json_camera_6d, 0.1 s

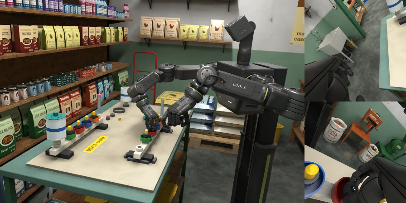R -3 131 1331, -5 96 28, 82 20 -54, 24, tips 12 17 105, 20 53 105, 6 53 106, -8 33 55, -17 33 50. L 78 92 904, -5 96 28, 91 -8 41, 28, tips 13 -11 90, 13 -67 92, 5 -37 62, -9 -34 55, -18 -33 50. Base. Camera 598, 5 -96 -28
{"right": {"position": [-0.003, 0.131, 1.331], "rotation": [0.574, -0.200, 0.795, 0.818, 0.201, -0.540], "gripper": 0.024, "thumb": [0.012, 0.017, 0.105], "index": [0.020, 0.053, 0.105], "middle": [0.006, 0.053, 0.106], "ring": [-0.008, 0.033, 0.055], "little": [-0.017, 0.033, 0.050]}, "left": {"position": [0.078, 0.092, 0.904], "rotation": [-0.411, -0.276, 0.869, 0.910, -0.075, 0.407], "gripper": 0.028, "thumb": [0.013, -0.011, 0.090], "index": [0.013, -0.067, 0.092], "middle": [0.005, -0.037, 0.062], "ring": [-0.009, -0.034, 0.055], "little": [-0.018, -0.033, 0.050]}, "base": [0.000, 0.000, 0.000]}

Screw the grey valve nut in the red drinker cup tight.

{"right": {"position": [-0.004, 0.132, 1.331], "rotation": [0.876, -0.085, 0.475, 0.479, 0.272, -0.835], "gripper": 0.021, "thumb": [0.013, 0.019, 0.105], "index": [0.020, 0.050, 0.105], "middle": [0.006, 0.052, 0.105], "ring": [-0.008, 0.033, 0.055], "little": [-0.018, 0.033, 0.049]}, "left": {"position": [0.078, 0.092, 0.904], "rotation": [-0.411, -0.275, 0.869, 0.910, -0.075, 0.407], "gripper": 0.029, "thumb": [0.012, -0.011, 0.090], "index": [0.013, -0.068, 0.092], "middle": [0.005, -0.037, 0.062], "ring": [-0.009, -0.034, 0.055], "little": [-0.018, -0.033, 0.049]}, "base": [0.000, 0.000, 0.000]}
